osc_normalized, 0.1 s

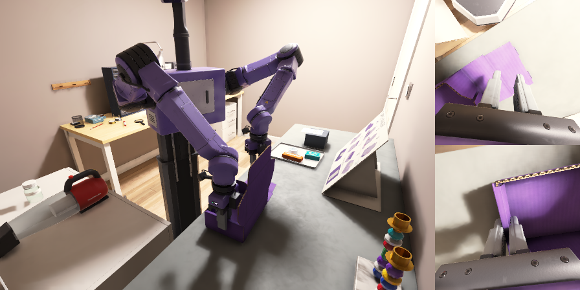R 531 -144 49, 0 0 -100, -41 91 0, 13. L 385 132 83, 0 1 -100, 30 95 1, 25. Base. Camera 945 -444 535, -76 51 -41, 57 82 -2

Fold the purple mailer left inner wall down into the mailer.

[0.000, 0.000, 0.000, 0.000, 0.000, 0.000, 0.85, -0.016, 0.051, -0.021, 0.001, 0.000, 0.110, 0.57, 0.000, 0.000, 0.000]
